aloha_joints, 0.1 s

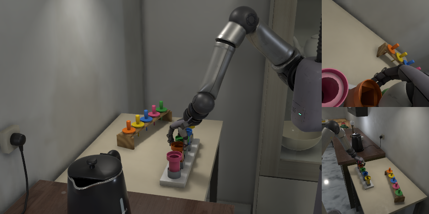R joints 137 -6 20 109 102 45 -43, 493 -101 104, 1 1 -100, 61 -79 0, 45, tips 13 10 105, 20 68 105, 6 68 105, -8 35 47. Torso joints 826. Base. Camera 651 1008 658, -8 -94 -34, -100 10 -2
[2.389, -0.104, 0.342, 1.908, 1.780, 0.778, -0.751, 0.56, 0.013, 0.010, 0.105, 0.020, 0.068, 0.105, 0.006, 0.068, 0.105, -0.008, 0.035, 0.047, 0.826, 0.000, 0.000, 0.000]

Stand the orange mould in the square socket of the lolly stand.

[2.375, -0.111, 0.337, 1.904, 1.770, 0.772, -0.736, 0.38, 0.014, 0.025, 0.103, 0.019, 0.059, 0.105, 0.006, 0.060, 0.103, -0.008, 0.035, 0.048, 0.826, 0.000, 0.000, 0.000]
